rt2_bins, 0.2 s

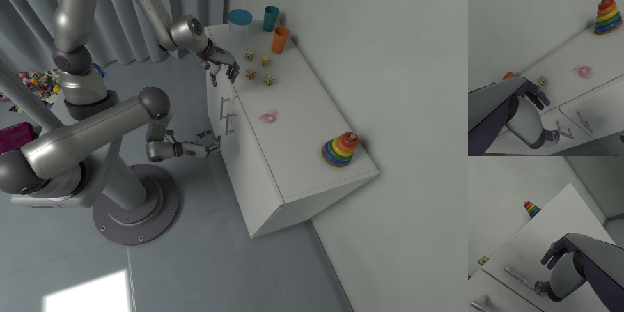R 498 95 696, 61 77 -18, 78 -62 0, 36, tips 17 25 137, 25 78 138, 5 78 138, -14 78 134. L 535 214 904, 0 0 -100, -90 -44 0, 53, tips 17 -16 137, 26 -86 138, 5 -87 138, -15 -87 134. Camera 510 -462 1551, 8 47 -88, 100 -2 8

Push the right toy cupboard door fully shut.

1 128 128 128 128 128 128 168 128 128 128 128 128 128 128 128 128 128 128 128 128 128 128 128 128 128 125 128 128 128 128 128 128 128 128 128 128 128 128
